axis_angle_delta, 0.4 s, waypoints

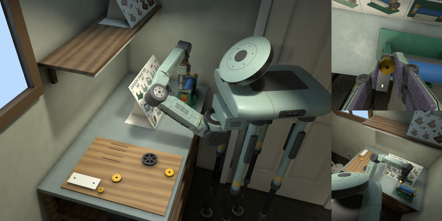R 335 -384 176, 0 1 -100, -27 -96 -1, 24. Base. Camera 653 1026 1082, -13 -78 -61, -99 14 3

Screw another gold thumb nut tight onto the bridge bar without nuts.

position: 0.0 0.0 -0.2; rotation: -0.04 -0.01 -1.00 5.5; gripper: 1.5
base: 0.0 0.0 0.0
